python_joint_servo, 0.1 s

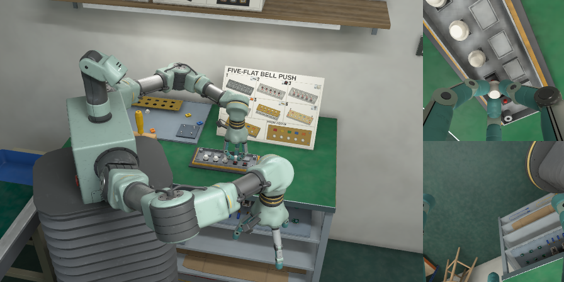R joints -16 118 19 109 -95 98 86, 383 -438 276, 0 0 -100, 0 100 0, 142, tips 0 -82 147, 71 41 147, -71 41 147. L joints 80 35 -90 94 -130 102 88, 524 182 55, 0 0 -100, 49 87 0, 14, tips 0 16 147, 12 -7 147, -13 -7 147. Torso joints 354. Base. Camera -16 -1226 1254, 24 76 -60, 96 -30 0
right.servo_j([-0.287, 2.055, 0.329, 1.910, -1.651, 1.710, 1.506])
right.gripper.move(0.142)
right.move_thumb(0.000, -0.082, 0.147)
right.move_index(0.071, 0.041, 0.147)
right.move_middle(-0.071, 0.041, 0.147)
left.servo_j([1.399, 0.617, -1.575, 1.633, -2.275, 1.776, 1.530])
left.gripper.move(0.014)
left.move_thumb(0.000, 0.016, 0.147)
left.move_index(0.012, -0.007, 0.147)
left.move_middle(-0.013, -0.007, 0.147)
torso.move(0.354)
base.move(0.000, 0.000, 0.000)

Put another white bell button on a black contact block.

left.servo_j([1.381, 0.612, -1.577, 1.629, -2.284, 1.761, 1.539])
left.gripper.move(0.000)
left.move_thumb(0.000, 0.014, 0.146)
left.move_index(0.008, -0.004, 0.145)
left.move_middle(-0.010, -0.004, 0.145)
base.move(0.000, 0.000, -0.001)
